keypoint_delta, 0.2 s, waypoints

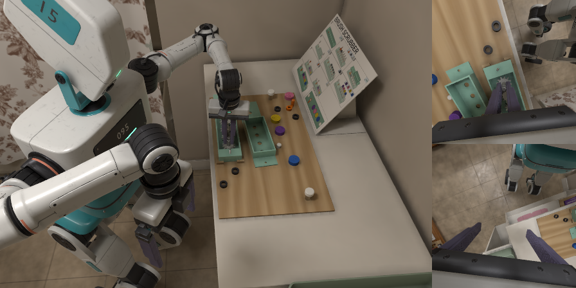R -103 642 349, 0 100 0, 42 0 91, 128. L 24 873 832, 0 100 0, -99 0 11, 13. Base. Camera 926, -2 73 68, 100 2 0

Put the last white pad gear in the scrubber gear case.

R500500500 L500504501512500499487500502 B500500500
